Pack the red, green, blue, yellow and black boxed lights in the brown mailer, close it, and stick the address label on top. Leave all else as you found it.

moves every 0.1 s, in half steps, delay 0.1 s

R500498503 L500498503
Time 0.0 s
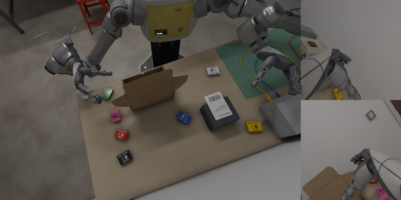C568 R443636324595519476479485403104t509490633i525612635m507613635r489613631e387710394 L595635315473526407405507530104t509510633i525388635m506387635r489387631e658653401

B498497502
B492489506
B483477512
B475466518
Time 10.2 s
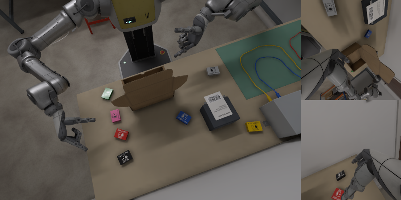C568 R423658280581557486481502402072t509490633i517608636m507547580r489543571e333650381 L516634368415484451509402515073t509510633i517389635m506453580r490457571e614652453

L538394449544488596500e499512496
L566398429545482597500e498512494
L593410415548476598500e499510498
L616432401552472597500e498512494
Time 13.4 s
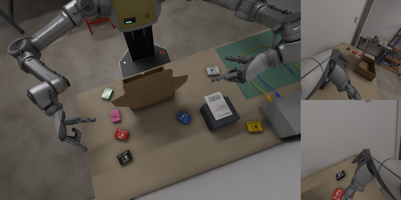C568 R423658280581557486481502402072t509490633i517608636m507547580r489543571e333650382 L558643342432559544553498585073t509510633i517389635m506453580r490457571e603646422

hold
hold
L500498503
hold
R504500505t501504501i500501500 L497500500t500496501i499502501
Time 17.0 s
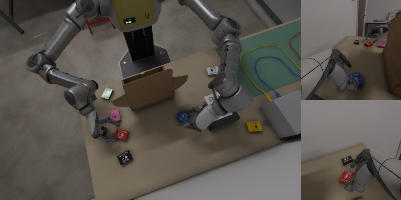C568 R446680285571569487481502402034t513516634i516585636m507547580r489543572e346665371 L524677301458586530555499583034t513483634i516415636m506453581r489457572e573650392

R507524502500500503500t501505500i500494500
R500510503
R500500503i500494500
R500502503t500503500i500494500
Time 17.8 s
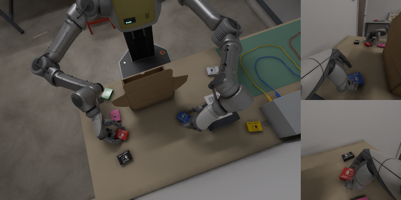C568 R448686285570571488481502402025t514521634i516577636m507547580r489543572e349668370 L524677301458586530555499583034t513483634i516415636m506453581r489457572e573651392

R493450503t501513498i501489498m500500496
R489454506t501512498r500500497
R491470505t501513498i502487498m500500497r500500497
Rt501512498m500500497r500500497
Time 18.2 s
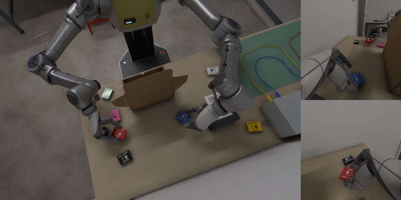C568 R447678285570571488480502402024t514522634i516576635m507547576r489543569e347663370 L524677301458586530555499583034t513483634i516415636m506453581r489457572e573651392

Rt501512498m500500497r500500497
Rt501512498i501488497m500500497r500500497
R499496506t501512498m500500497r500501497
R494492525499496496500t501512498m500500497r500501497
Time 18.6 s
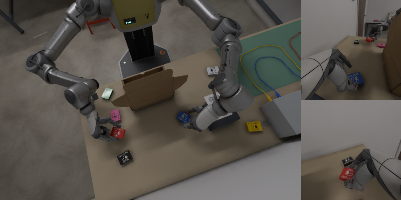C568 R446677285570571488481502402023t514522634i517576636m507547573r489543565e347662370 L524677301458586530555499583034t513483634i516415636m506453581r489457572e573651392

R489486547499490493500
R482478573498482488500t501512498m500501497r500501498
R480472593499476486500e436470557
R482470605499474483500
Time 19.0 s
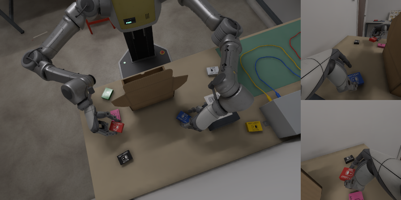C568 R445675291572568491485502401024t514522634i517575636m507547570r489544562e340661375 L524677301458586530556499583034t513483634i516415636m506453581r489457572e573651392

R489468607500474484500t501512498r499502499
R500468608502474486500
R516466606502476486500
R543468594502480490500
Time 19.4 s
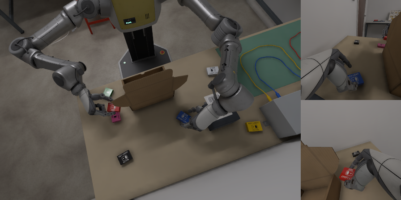C568 R442668315580559505505502400024t514522634i517575636m507548568r489547560e328653389 L524677301458586530555499583034t513483634i516415636m506453581r489457572e573651392

R568470581502482496500
R591476562500482503500
R603486548499482508500e568524419
R613494538497480513500e588518406
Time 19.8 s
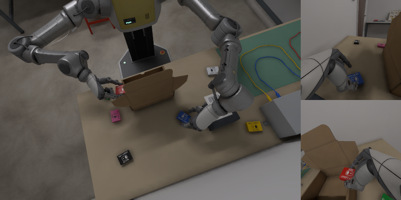C568 R454662332581556515517502401024t514522634i517575636m507548568r488547560e330654386 L524677301458586530555499583034t513483634i516415636m506453581r489457572e573651391

R613502532495478517500
R610518525495480517500
R604532521494482515500
R588556519494486512500
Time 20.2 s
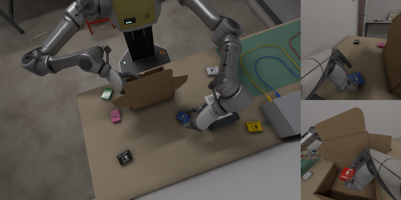C568 R477664338572565525531502405024t514522634i517575636m507548568r488547560e348657368 L524677301458586530556499583034t513483634i516415636m506453581r489457572e573651391

R569570516496490508500 L500498503
R543570512497494505500
R523560510t501509498i501491498
R511546507t500503500i500497500
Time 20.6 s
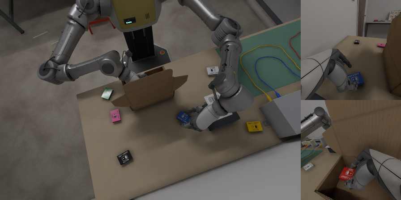C568 R492677341565570529539502408024t514522634i517575636m507548568r488547560e363667360 L524677301458586530555499583034t513483634i516415636m506453581r489457572e573651392

R508536504500500500500t500499500i500501500
R504520502
R501508502t500499500i500501500
hold
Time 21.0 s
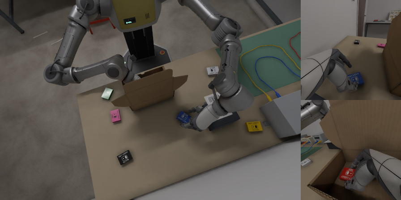C568 R494685342564571529539502408027t514520634i516577636m507548568r488547560e365673361 L524677301458586530555499583034t513483634i516415636m506453581r489457572e573651392

Rt499497500i500503500
Rt499496500i500506500m500499503r500499503
Rm500499507r501497507
R500498503t500499500m500498508r501497507
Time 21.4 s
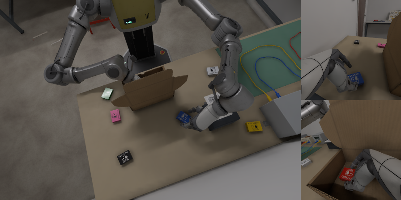C568 R493685342564571529539502408030t513518634i516580636m507548569r488547561e365673361 L524677301458586530555499583034t513483634i516415636m506453581r489457572e573651392

Rt500501500m500500507r501498507
R498490501m500500505
R496476501m500501504r500500503
R493460501500498500500t500499500i500502500
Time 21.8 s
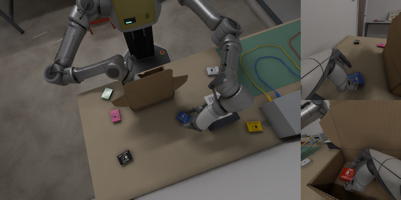C568 R493685342564571529539502408032t513517634i516583636m507547577r490543569e365673361 L524677301458586530555499583034t513483634i516415636m506453581r489457572e573651392

R489450499m500500501e487456493
R479436496500496497500r500500501e475442497
R463422496502492493500
R444424494505484491500
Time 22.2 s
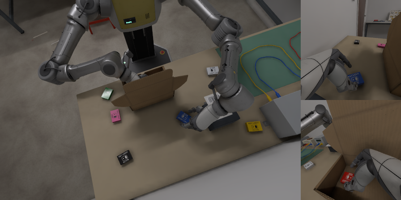C568 R492677342564571529540502408034t513517634i516585636m507547580r489544571e362664360 L524677301458586530555499583034t513483634i516415636m506453581r489457572e573651392

R423440493508476488500
R408464492510470487500
R402482489508466488500
R402494487507466489500e451492542
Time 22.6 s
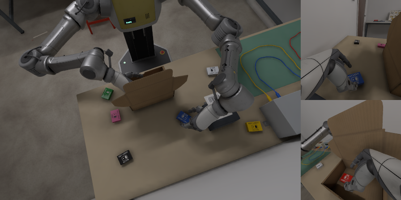C568 R476663340564564543554503416034t513516634i516585636m507547580r490544571e347651368 L524677301458586530555499583034t513483634i516415636m506453581r489457572e573651392

R401500485505464493500
R401508485502462499500
R401512485498460501500
R405518484495460504500
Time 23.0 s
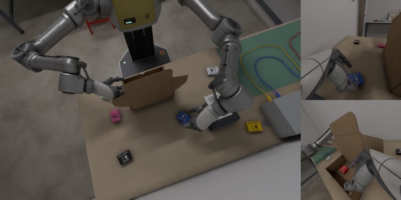C568 R456663338555559559572502431034t513516634i516585636m507547580r490544571e338651376 L524677301458586530555499583034t513483634i516415636m506453581r489457572e573651391

R408524484494460505500
R415532487492462506500
R419540488491464508500
R434546492492472506500
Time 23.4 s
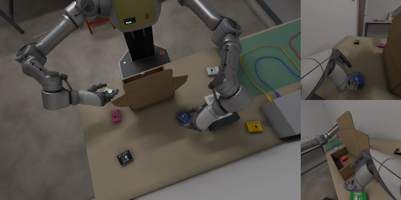C568 R436667335537563568588501452034t513516634i516585636m507547580r490544571e338655376 L524677301458586530555499583034t513483634i516415636m506453581r489457572e573651392

R458544495495482504500
R482534499498490504500
R494518502e508504494
R500504503498498501500e505500496
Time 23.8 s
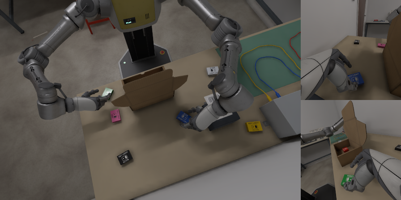C568 R426675333527566570593501464034t513516634i516585636m507547580r490544571e339658376 L524677301458586530555499583034t513483634i516415636m506453581r489457572e573651392

Re505500496
hold
R505508509498500501500
R509524521493500503500
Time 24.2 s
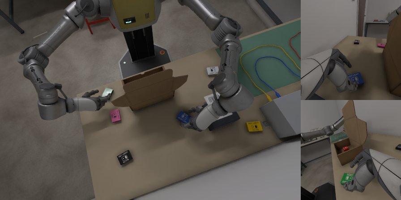C568 R426676333525567570594501465034t513516634i516585636m507547580r490544571e339658376 L524677301458586530555499583034t513483634i516415636m506453581r489457572e573650392

R509534524491500505500
R507536518
R505530509t501504500i500495500
R504516505t501505500i500494500
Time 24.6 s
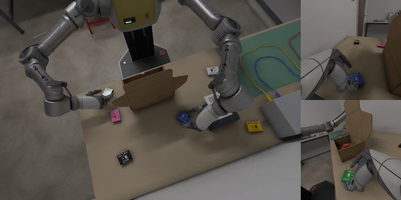C568 R427683337524570567594502465034t513516634i516585636m507547580r490544571e337660378 L524677301458586530555499583034t513483634i516415636m506453581r489457572e573650392

R503506503t501505500i500494500
Rt501504500i500493500
R500500503t501504500i500493500
R500500503t501504500i500493500
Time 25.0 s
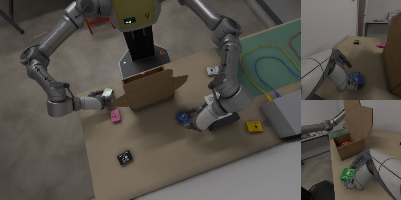C568 R427686337524570567594502465025t514521634i516579636m507547580r490544571e337661378 L524677301458586530555499583034t513483634i516415636m506453581r489457572e573650392

R501490502t500503499i500495499
R500470500t501508498i501491497m500500498r500500498
R499454496t501512497i502487496m500500496r500500497
R498452491t501513497i502489497r500500497
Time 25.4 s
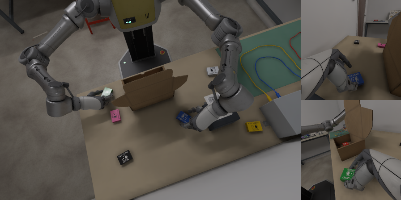C568 R427683337524570567594502465024t514521634i516576636m507547580r490544571e337660378 L524677301458586530555499583034t513483634i516415636m506453581r489457572e573650392

R499462493t501513498i501489498m500500497r500500497
Rt501512498m500500497r500500497
R500492500t501512498m500500497r500500497
Rt501512498m500500497r500500497
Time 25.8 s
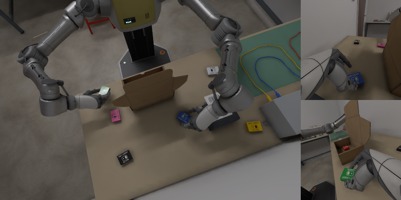C568 R427677335524570567594502465023t514522634i517576635m507547576r490544568e338657377 L524677301458586530555499583034t513483634i516415636m506453581r489457572e573650392

Rt501512498m500500497r500501497
R509492505500504500500t501512498m500500497r500501497
R523482507503510497500t501512498m500500497r500501497
R542466510509518495500t501512498m500501497e502490496
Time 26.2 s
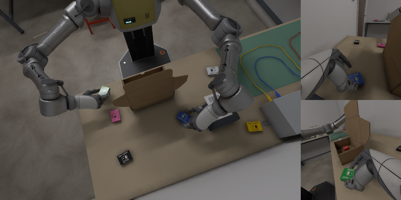C568 R427676335524570567594502465023t514523634i516576635m507547572r490544564e338657377 L524677301458586530555499583034t513483634i516415636m506453581r489457572e573650392

R560454514513524494500t501512498r499501498e502488496
R575450517515528493500t501512498e502488496
R583450517514532492500t501512498m500501499r500502499e503488495
R589456518509536492500t500512498e507484492
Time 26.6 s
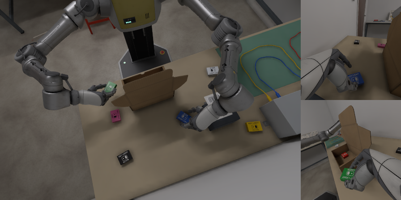C568 R436669337535565568588502453023t514523634i516576636m507548568r489545561e338654376 L524677301458586530555499583034t513483634i516415636m506453581r489457572e573650392

R593466517506538495500t500512498r500501500e505476491
R596478517503538497500t500512498
R597488515498538501500t500512498
R594494514494536505500t500512498
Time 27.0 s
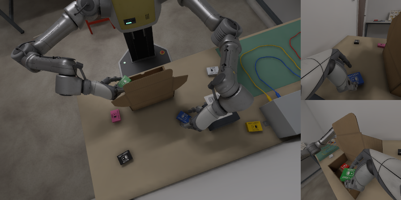C568 R458661339555559560572503431024t514523634i516576636m507549568r489547560e339649375 L524678301458586530556498583034t513483634i516415636m506453581r489457572e573651391

R588502514492536506500t500511498
R585508513491536508500t500511498e553516457 Le492500496
R583514513490536510500t500511498i502488497
R577532510492534509500t500512498
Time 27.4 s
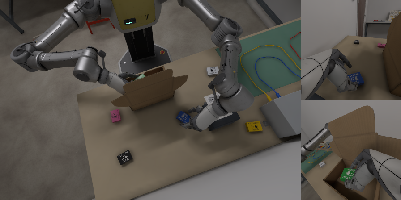C568 R474661340563563545556503417024t514523634i516576636m507549568r489547560e346646368 L524677301458586530555499583034t513483634i516415636m506453581r489457572e573651391

R572556509493530508500t500512498
R556566509495522507500t500511498
R538562508497512505500t500512498
R521552506t500506499i500494499
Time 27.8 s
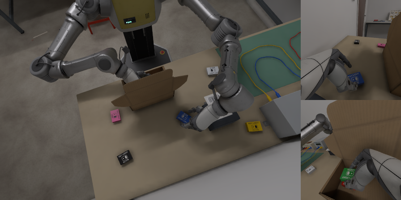C568 R491671342567570527535502406024t514522634i517576635m507549568r489547560e361659360 L524677301458586530555499583034t513483634i516415636m506453581r489457572e573651391

R509542505498502501500t500501500i500500501
R504530505500502500500t500499500i500501500
R503512503
Rt500499500i500500499
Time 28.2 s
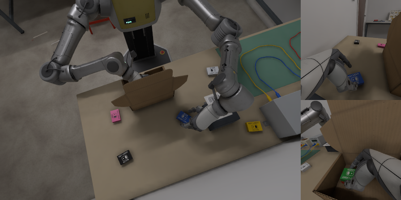C568 R493680342566571525533502406025t514522634i516577636m507549568r489547560e365667360 L524677301458586530555499583034t513483634i516415636m506453581r489457572e573651391

Rt500499500i500501500
Rt499495500i500505500m500500501
Rt499495500i500507500m500499506r500498505
Rt500497500r500499505
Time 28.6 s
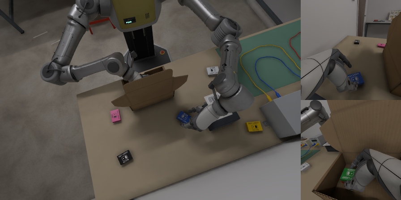C568 R494681342566571525533502406027t514520634i517578635m507549568r489547560e365668360 L524677301458586530555499583034t513483634i516415636m506453581r489457572e573651391

Rm500500506r500499506
R500496503m500500506r500499506 L499502506499500498500
R496482501m500499506 L496514511496498495500
R489468499r500498504 L495528517495498494500
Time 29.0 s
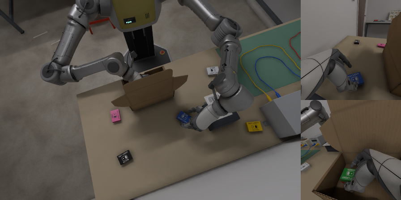C568 R494681342566571525533502406034t513516634i517585635m507548574r489545566e365667360 L524677301458586530555499583034t513483634i516415636m506453581r489457572e573651392

R482456497e482460499 L496534514495500494500e513516510
R471452495500500497500m500500501e471452505 L498532510t501498500i500502500
R447446491502498496500e445448521 L498518504t501495500i500505500
R423442488502496493500e422442540 Li500506500
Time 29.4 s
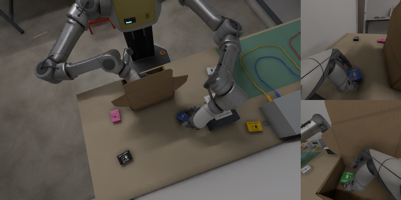C568 R490673341567570524533502405033t513516634i517585635m507547579r489543571e361660360 L524684303461588527555499583033t513483634i516415636m506453581r489457572e576655394

R406452486502496493500 L498500504t501496500i500506499
R397466483502496493500 L498500504t501497500i500506499
R392478481504496492500 L500502503t501497500i500505500
R391486480504496492500 L501498502t500501500i500499500
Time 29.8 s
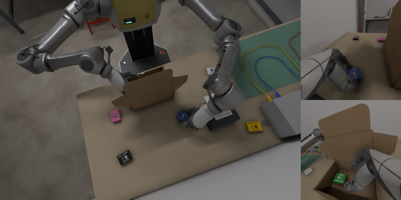C568 R472664338569567527535502406033t513516634i517585635m507547580r489543571e343649371 L524685303461588527555499583025t514478634i517422635m506453580r489457572e577655395

R393492473504496492500 L503480500t500497499i500503499m500500499r500500499
R397496462504498492500 L504460499t500492499i500507499m500500497r500500497
R406498447504500492500 L509450498t501489498i501511498
R418504433503502495500 L510456497t500490498m500500496r500500497
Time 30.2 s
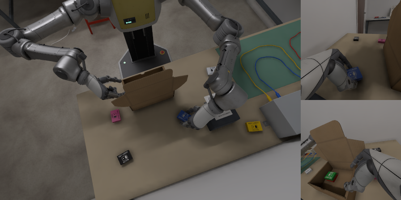C568 R450662332573561530537502407033t513516634i517585635m507547580r489543571e328637388 L524682303461588527555499584024t514478634i517423635m507453579r489456571e576654394

R442508416502504496500 L507474497t500489498i501512498m500500497r500500497
R463512404502506499500 Lt501489498m500500497r500500497
R486516396500506500500e539538443 Lt501489498i501511498m500500497r500500497
R501514396498506501500 Lt500489498m500500497r500500497
